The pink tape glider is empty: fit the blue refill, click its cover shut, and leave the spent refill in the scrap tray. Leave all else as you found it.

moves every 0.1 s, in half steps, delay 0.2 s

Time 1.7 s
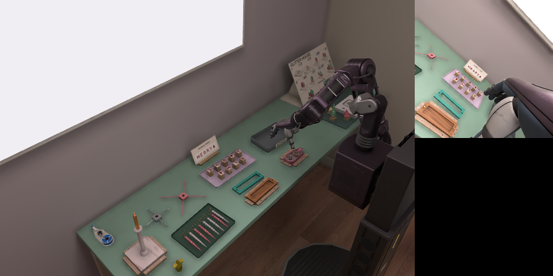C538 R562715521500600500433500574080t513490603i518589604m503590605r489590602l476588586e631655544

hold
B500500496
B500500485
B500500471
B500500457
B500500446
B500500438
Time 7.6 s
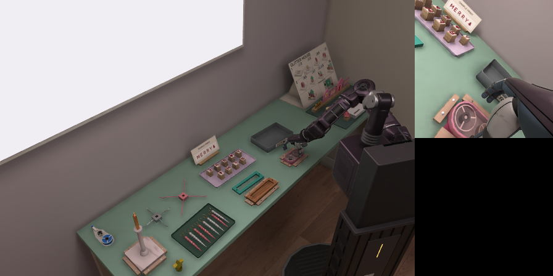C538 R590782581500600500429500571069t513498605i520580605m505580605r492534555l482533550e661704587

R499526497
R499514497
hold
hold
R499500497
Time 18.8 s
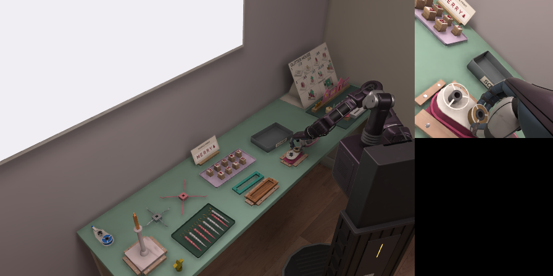C538 R597782588500600500430500571025t513521604i520559605m505557605r492535548l482534543e671707589

R448480574502506501500
R441490585502506501500
R439496587502508501500
R439500587502508501500
R441504585503508502500
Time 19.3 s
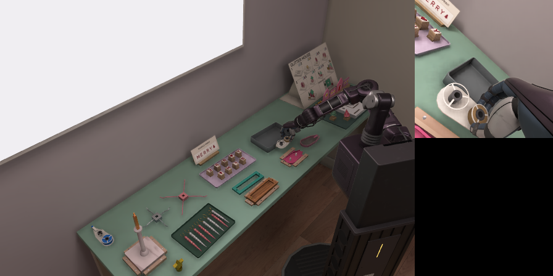C538 R586777605499600500433500574025t513521604i520559605m505557605r491535547l482535543e665705588

R451520570
R463538552502504501500
R479550527e476558501
R492550509
R500540500
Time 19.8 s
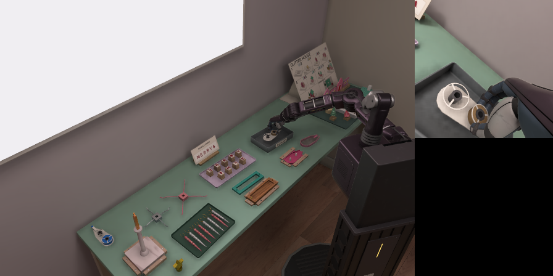C538 R573782623499600500436499577025t513521604i520559605m505557605r491535547l482535543e652714588

R501524498
R499510497
hold
hold
Rt502520494i498489497m500490496r500501500
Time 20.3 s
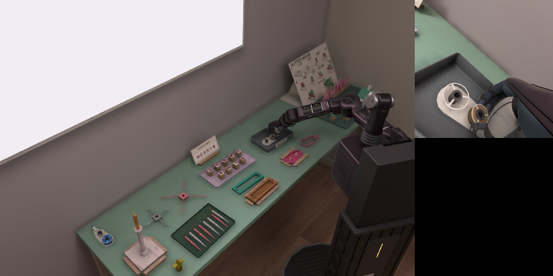C538 R573789623498600501437498577025t513521604i520559605m505557605r491535547l482535543e650722588

R499496497t501507499i499496499m500497499r500501500
Rt500499500i500501500m500501500r500499500
Rt500497500i500503500m500503500r500499500
Rt500496500i500505500m500505500
Rt500484500i500517500m500517500r500500501l500499503
Rt500483500m500517500r500499505
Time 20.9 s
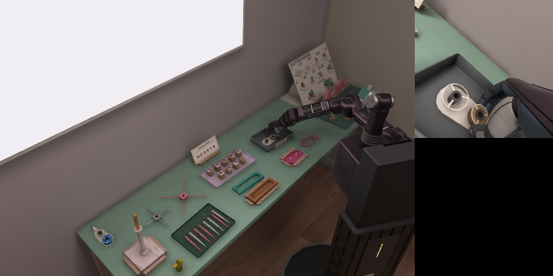C538 R573789623498600501437498577030t513518604i520561605m506560605r491535547l482535543e650722588

Rt500487500i500511500l500499503
Rt500495500m500504500
R498496499t500499500m500501500r500500502l501498503
R498480499r500500502
R499458497
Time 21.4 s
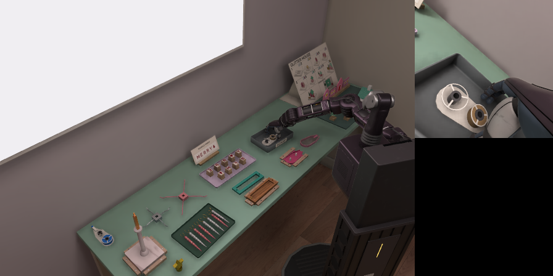C538 R573789623498600501437498577063t512501605i520577606m506577605r491534552l481534547e650722588

R506438492496496502500r500500502l500500502
R511426483492490504500r500500502
R518420469484480509500
R526416455478470512500
R529414445473464515500
